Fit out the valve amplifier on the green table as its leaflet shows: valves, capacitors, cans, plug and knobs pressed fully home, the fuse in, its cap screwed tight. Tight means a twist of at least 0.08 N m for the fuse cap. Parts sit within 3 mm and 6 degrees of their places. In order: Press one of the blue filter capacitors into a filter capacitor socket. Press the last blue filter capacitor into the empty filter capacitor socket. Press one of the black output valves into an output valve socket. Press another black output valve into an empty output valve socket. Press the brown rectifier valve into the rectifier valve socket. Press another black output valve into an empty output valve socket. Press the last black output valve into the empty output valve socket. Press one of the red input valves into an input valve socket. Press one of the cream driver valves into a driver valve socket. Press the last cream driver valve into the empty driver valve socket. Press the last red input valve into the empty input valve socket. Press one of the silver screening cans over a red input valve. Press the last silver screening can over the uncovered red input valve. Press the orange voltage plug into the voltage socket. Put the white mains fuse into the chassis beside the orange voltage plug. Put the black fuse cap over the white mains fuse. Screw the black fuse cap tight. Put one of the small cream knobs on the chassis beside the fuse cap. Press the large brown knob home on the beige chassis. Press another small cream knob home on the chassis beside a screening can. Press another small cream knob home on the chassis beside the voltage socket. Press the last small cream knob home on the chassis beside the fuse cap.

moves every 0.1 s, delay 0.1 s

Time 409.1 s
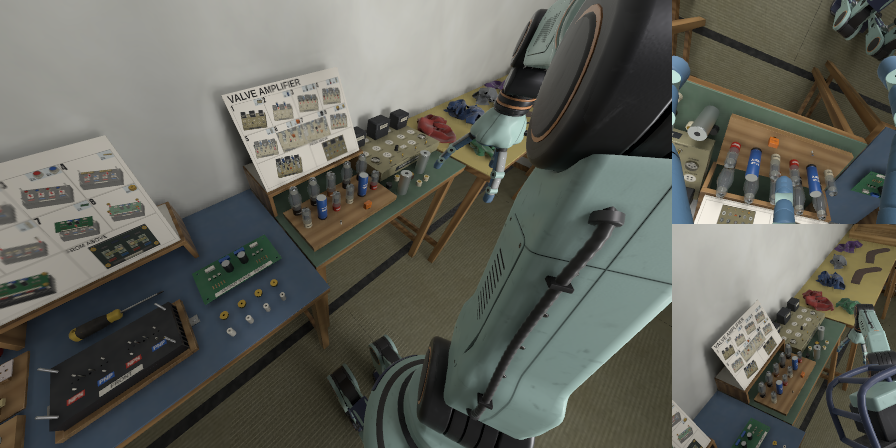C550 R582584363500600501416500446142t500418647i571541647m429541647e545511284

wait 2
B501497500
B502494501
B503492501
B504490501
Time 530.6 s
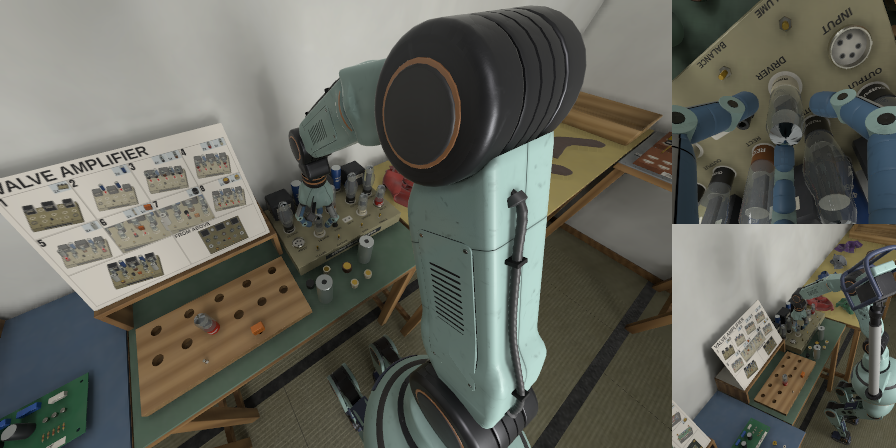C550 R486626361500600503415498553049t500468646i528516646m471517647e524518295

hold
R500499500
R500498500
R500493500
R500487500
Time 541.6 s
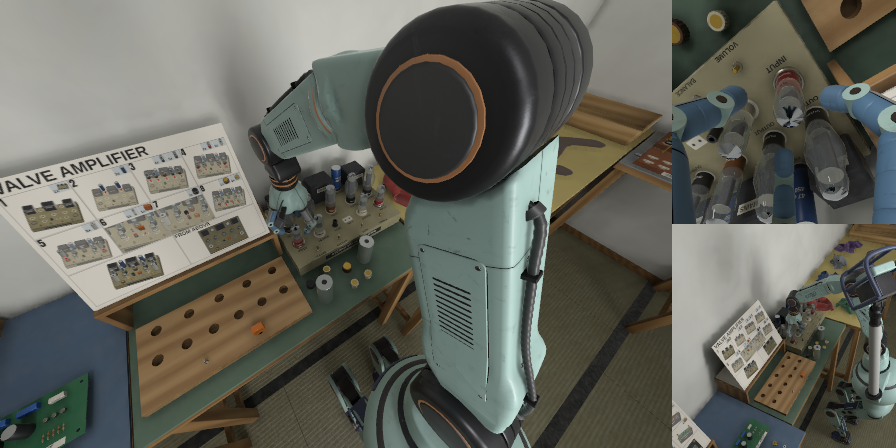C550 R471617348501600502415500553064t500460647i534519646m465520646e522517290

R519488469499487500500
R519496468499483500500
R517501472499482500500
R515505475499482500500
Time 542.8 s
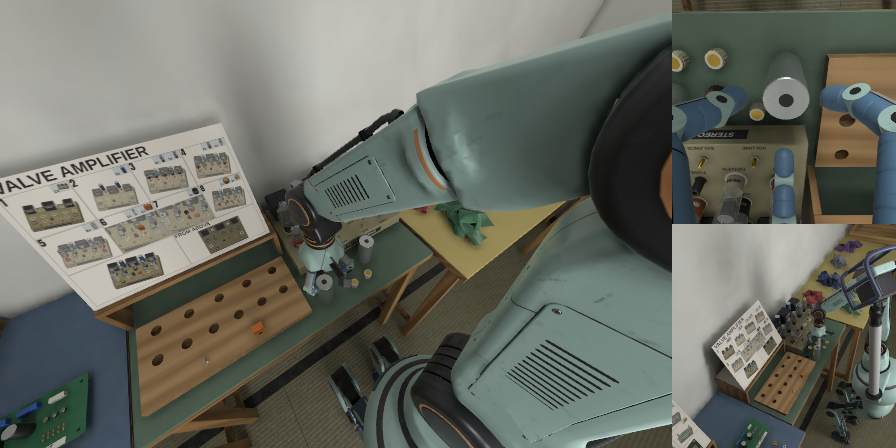C550 R492626315500600500400500494064t500460647i534519646m465520646e540508269

hold
R500500500
hold
R500501500t500505500i496498500m504498500
R499508500
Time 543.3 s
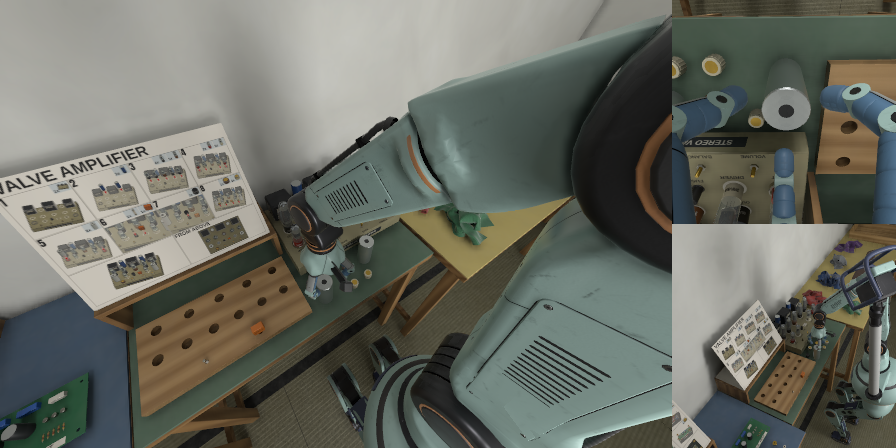C550 R492628314500600500400500494064t500460647i534519646m465520646e539508270

R498514500t500505500m504497500
R499515500t500505500i496498500m504497500
R500511500t500505500m504497500
R500506500t500505500i496498500m504498500
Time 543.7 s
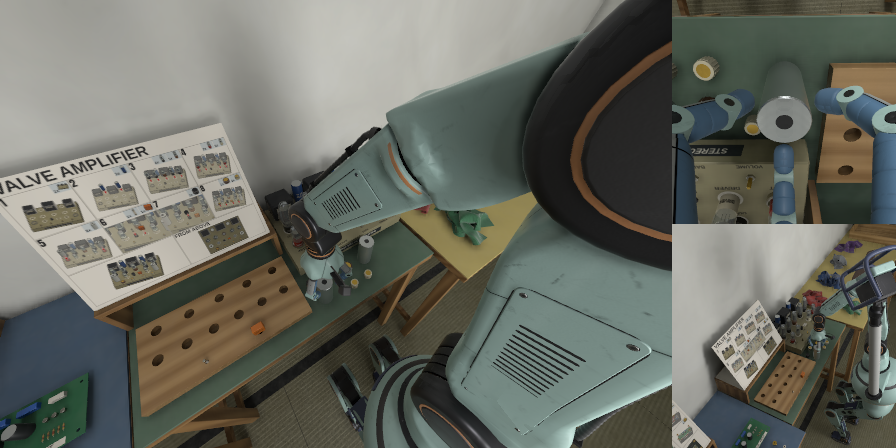C550 R492634314500600500400500494052t500467647i530517646m470517646e537509272

Rt500505500m504498500
Rt500505500i497498500m504498500
Rt500505500i497498500m504498500
Rt500505500i497498500m504498500
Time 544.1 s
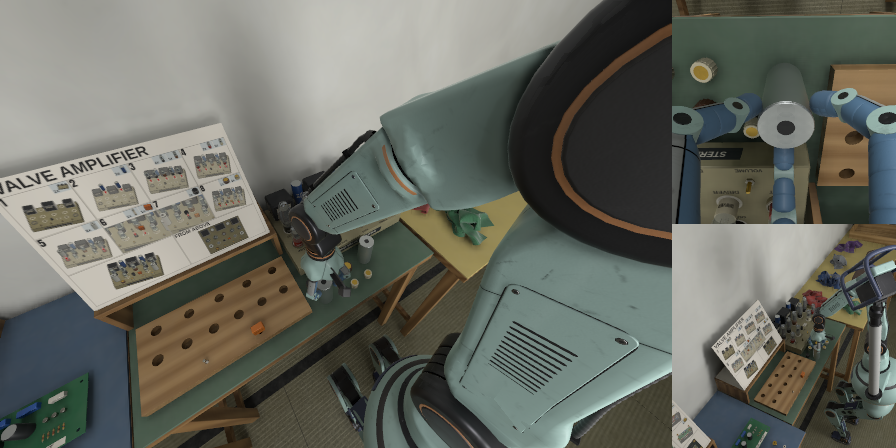C550 R492635314500600500400500495042t500473647i526515646m474515646e536509273

Rt500500499i497498500m499500500
Rt500511495i487492495m514492494
R500499500t500523489i473484485m528483484
R501493501t500527486i468482480m534481479
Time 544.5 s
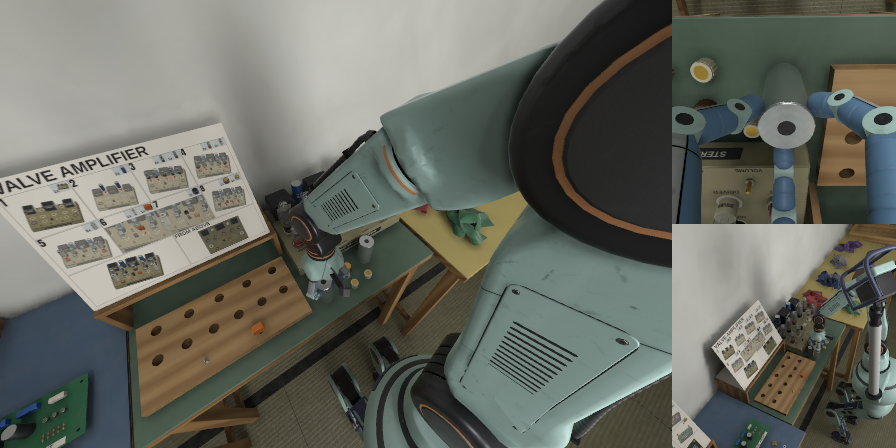C550 R492634314500600500400500495038t500475646i525514646m476514646e536509273

R503485504t500521490i474486486m527484485
R507475513i474486486
R512469521500501500500
R517468530500503500500
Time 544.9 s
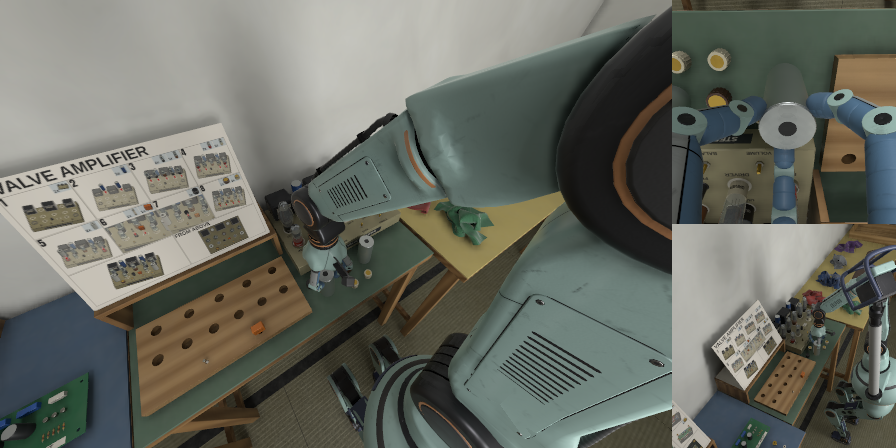C550 R494626318500600500400500495036t500476645i524514646m477514646e539508270

R520470535500505500500t500523488i470484482m530482481
R522472538501506500500t500526486i467482479m533481478
R523475539501507499500t500529484i464480475m536479474
R524477540500509499500
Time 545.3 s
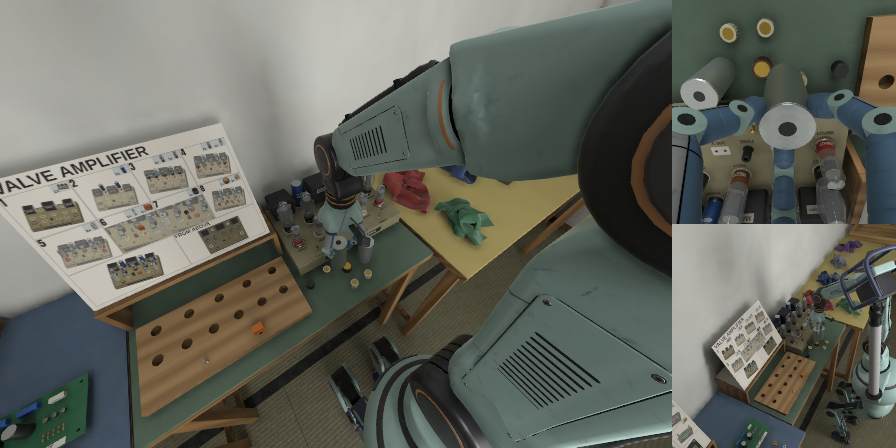C550 R503613333499600500400499502036t500477645i524514646m477514646e540507267

R524479541500510499500
R523481541500511500500
R523482541501512500500
R524484542501512499500
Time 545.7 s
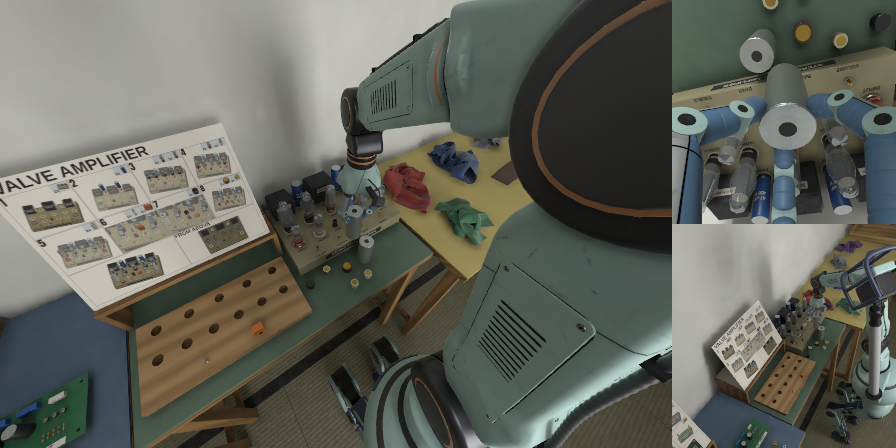C550 R513604351499600499402499518036t500477645i524514645m477514646e537509274

R524485542500512499500
R524486543500511499500
R525488543501510500500
R526490543501509500500
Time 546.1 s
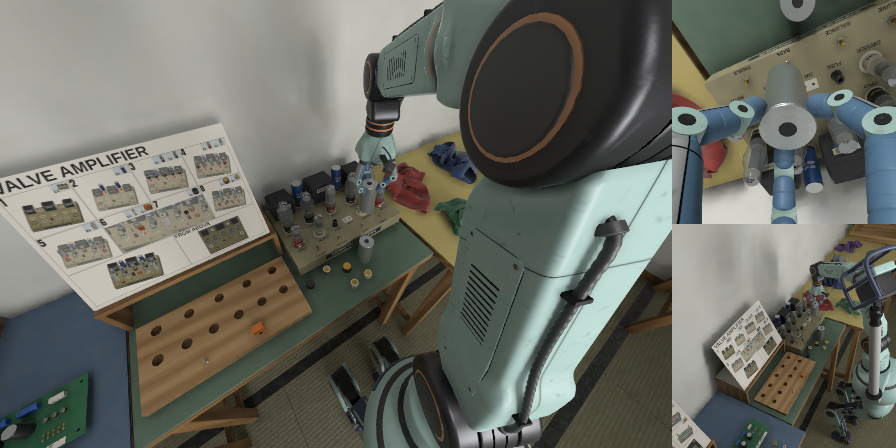C550 R523598370499600499406500534036t500477645i524514645m477514646e536512286

R526492544501508499500
R524496542500506499500
R521501538500504500500
R514507525501502500500
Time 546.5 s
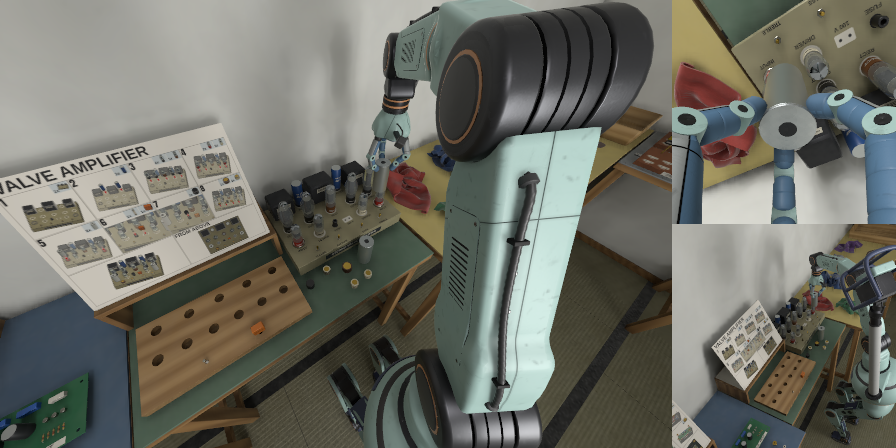C550 R534595389500600499410500544036t500477645i524514645m477514646e537519301

R508511514
R503507505
hold
R500500500
